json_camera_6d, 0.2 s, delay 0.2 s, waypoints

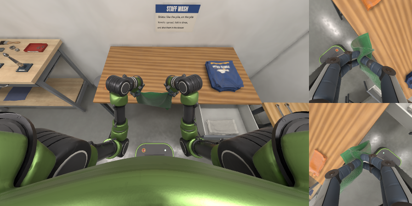R 98 -73 656, 0 24 97, 67 72 -18, 0, tips 0 -8 142, 12 8 145, -12 9 145. L -100 -72 654, 0 23 97, 68 -72 16, 0, tips 0 8 143, 12 -8 145, -12 -8 145. Base. Head 0 63. Camera 1663, 0 -45 -89
{"right": {"position": [0.098, -0.073, 0.656], "rotation": [0.738, -0.656, 0.157, 0.675, 0.717, -0.175], "gripper": 0.000, "thumb": [0.000, -0.008, 0.142], "index": [0.012, 0.008, 0.145], "middle": [-0.012, 0.009, 0.145]}, "left": {"position": [-0.100, -0.072, 0.654], "rotation": [-0.736, -0.660, 0.154, 0.678, -0.717, 0.165], "gripper": 0.000, "thumb": [0.000, 0.008, 0.143], "index": [0.012, -0.008, 0.145], "middle": [-0.012, -0.008, 0.145]}, "base": [0.000, 0.000, 0.000], "head": [-0.002, 1.099]}

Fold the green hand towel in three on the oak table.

{"right": {"position": [0.099, -0.066, 0.651], "rotation": [0.740, -0.653, 0.162, 0.673, 0.718, -0.178], "gripper": 0.000, "thumb": [0.000, 0.010, 0.132], "index": [0.012, -0.004, 0.139], "middle": [-0.012, -0.006, 0.138]}, "left": {"position": [-0.100, -0.067, 0.651], "rotation": [-0.735, -0.660, 0.156, 0.679, -0.716, 0.165], "gripper": 0.000, "thumb": [0.000, -0.011, 0.132], "index": [0.012, 0.008, 0.138], "middle": [-0.012, 0.007, 0.137]}, "base": [0.001, 0.000, 0.000], "head": [-0.009, 1.101]}
